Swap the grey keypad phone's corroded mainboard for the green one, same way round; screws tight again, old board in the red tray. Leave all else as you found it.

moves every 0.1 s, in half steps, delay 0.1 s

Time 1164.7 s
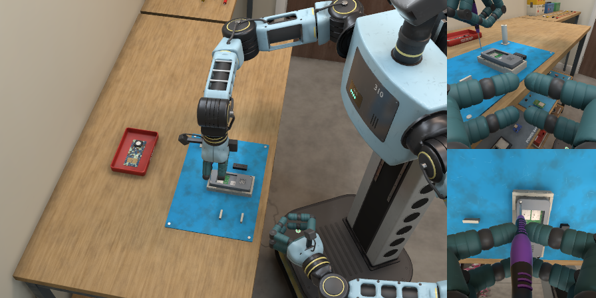C552 R493763439503600501492499600003t518490607i519509607m481505609r481496609e509716513 L534766404458512590590500543003t519510609i519490609m481490609r481510609e632739348

R490500523500348500500i509485486
R486498521498348500500i509485486
R481498518500346500500i509485486
R479498512500346500500i509485486
R477500508500348500500i509485486
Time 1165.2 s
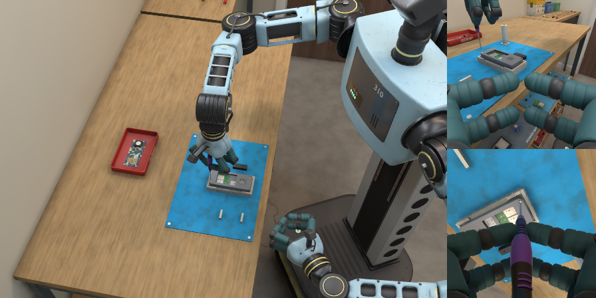C552 R491763443500600503409499542003t518490607i519509607m481505609r481496609e508714516 L534766404458512590590500543003t519510609i519490609m481490609r481510609e632739348

R476500502500348500500i509485486
R478498498500348500500i509485486
R479498492498346500500i509485486
R483498489500348500500i509485486
R487500489500380500500i509485486
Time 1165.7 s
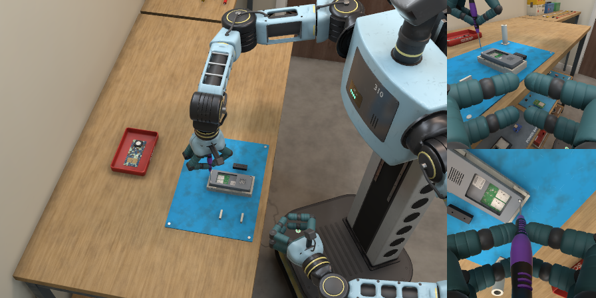C552 R486763442498600502419499441003t518490607i519509607m481505609r481496609e508712515 L534766404458512590590500543003t519510609i519490609m481490609r481510609e632739348

R493498495500428500500i509485486
Ri509485486
Ri509485486
Ri509485486
R502500502i509485486
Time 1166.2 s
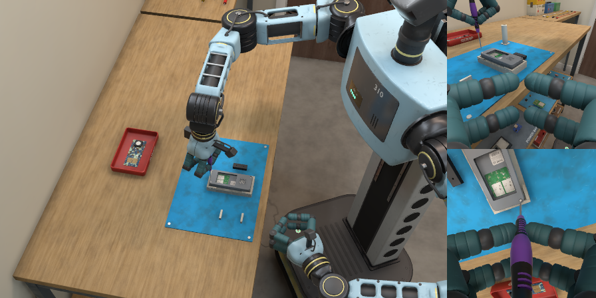C552 R485763441497600501450499413003t518490607i519509607m481505609r481496609e508711514 L534766404458512590590500543003t519510609i519490609m481490609r481510609e632739348

R502500502500498500500i509485486
R502504502i509485486
R504508502i509485486
R502510502i509485486
R502510502i509485486
R502508502i509485486
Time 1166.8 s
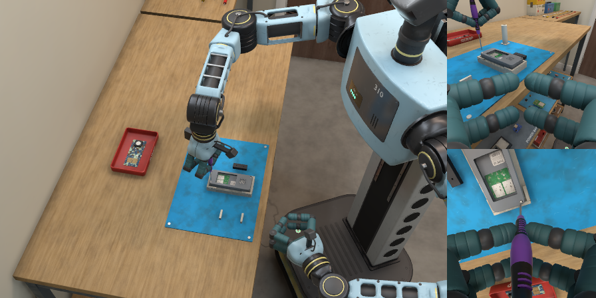C552 R485764441497600501451499413003t518490607i519509607m481505609r481496609e508712514 L534766404458512590590500543003t519510609i519490609m481490609r481510609e632739348

R502506502i509485486
R502504502i509485486
R500504502i509485486
Ri509485486
Ri509485486
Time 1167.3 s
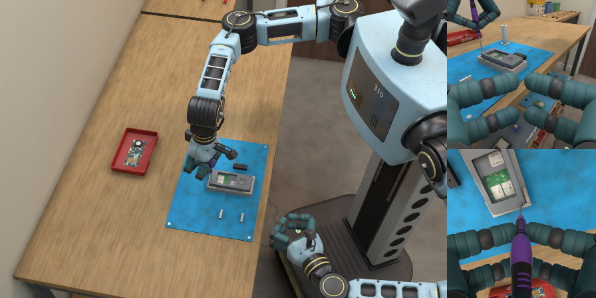C552 R485765441497600501451499413003t518490607i519509607m481505609r481496609e508712514 L535766404458512590590500543003t519510609i519490609m481490609r481510609e632739348

Ri509485486
Ri509485486
Ri509485486
Ri509485486
Ri509485486
Ri509485486
Ri509485486
Ri509485486
Ri509485486
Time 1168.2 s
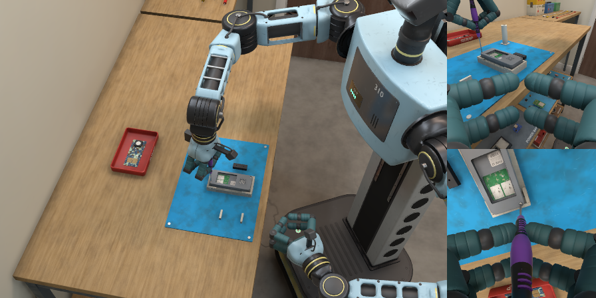C552 R485766441497600501451499413003t518490607i519509607m481505609r481496609e508712514 L535766404458512590590500543003t519510609i519490609m481490609r481510609e631739348

Ri509485486
Ri509485486
Ri509485486
Ri509485486
Ri509485486
R502502504500502500500i509485486
R503502506500514500500i509485486
R505502508500530500500i509485486
R505502508500542502500i509485486
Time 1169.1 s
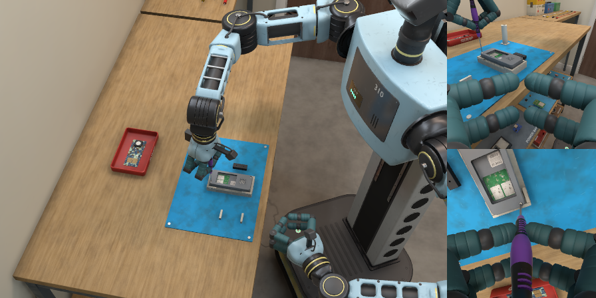C552 R485766441498600501446499416003t518490607i519509607m481505609r481496609e508712514 L535766404458512590590500543003t519510609i519490609m481490609r481510609e632739348

R507502507500546502500i509485486
R507502507500548500500i509485486
R507502507500548500500i509485486
R507502507500548500500i509485486e503514506
R507502507500548500500i509485486e503514506
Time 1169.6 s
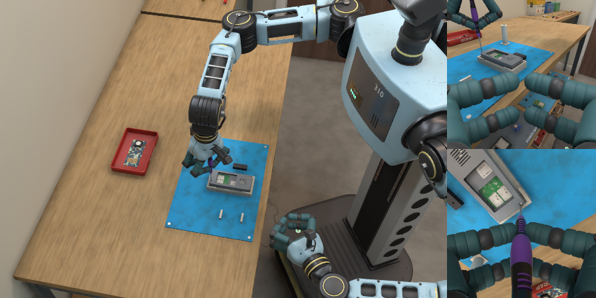C552 R486766442498600501422499437003t518490607i519509607m481505609r481496609e508713515 L535766404458512590590500543003t519510609i519490609m481490609r481510609e631739348

R507502507500548500500i509485486
R509502507500548500500i509485486
R509502507500548500500i509485486
R509502505500548500500i509485486
R509502505500548500500i509485486
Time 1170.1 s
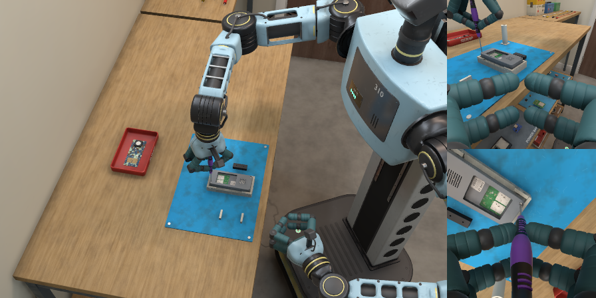C552 R487766443498600502406499466003t518490607i519509607m481505609r481496609e508715516 L535766404458512590590500543003t519510609i519490609m481490609r481510609e631739348

R509502505502546500500i509485486
R507502505502534500500i509485486
R504502504i509485486
Ri509485486
Ri509485486
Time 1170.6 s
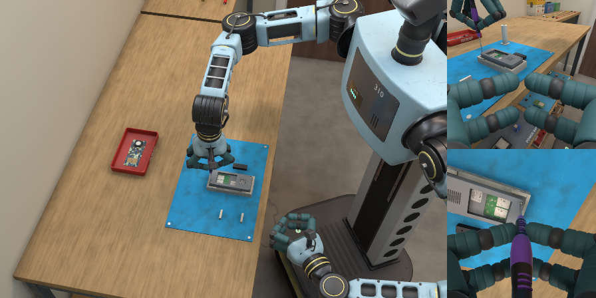C552 R488766443499600503401499487003t518490607i519509607m481505609r481496609e508715516 L535766404458512590590500543003t519510609i519490609m481490609r481510609e631739348

Ri509485486
Ri509485486
Ri509485486
Ri509485486
Ri509485486
Ri509485486
Ri509485486
Ri509485486
Ri509485486
R500502502500502500500i509485486
R502502504500512500500i509485486
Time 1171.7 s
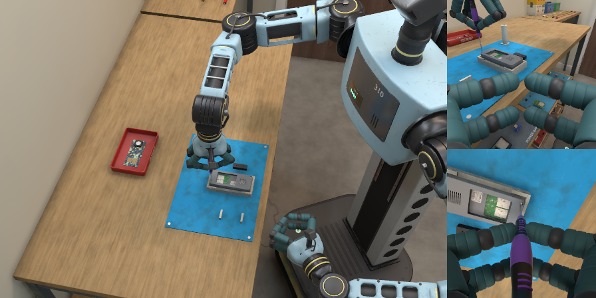C552 R488766443499600503401499487003t518490607i519509607m481505609r481496609e508715516 L535766404458512590590500543003t519510609i519490609m481490609r481510609e631739348

R504502504500526500500i509485486
R506502503500538500500i509485486
R508502501500546500500i509485486
R508502501500548502500i509485486
R510502501500548502500i509485486
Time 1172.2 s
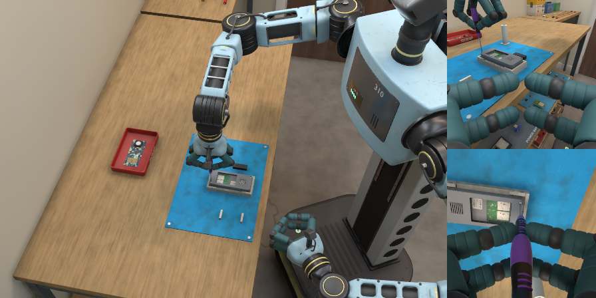C552 R489766443499600503401499511003t518490607i519509607m481505609r481496609e509716516 L535766404458512590590500543003t519510609i519490609m481490609r481510609e631739348

R510502501500548500500i509485486
R508502501500548500500i509485486
R508502499500548500500i509485486
R508502499502548500500i509485486
R508502499502548500500i509485486
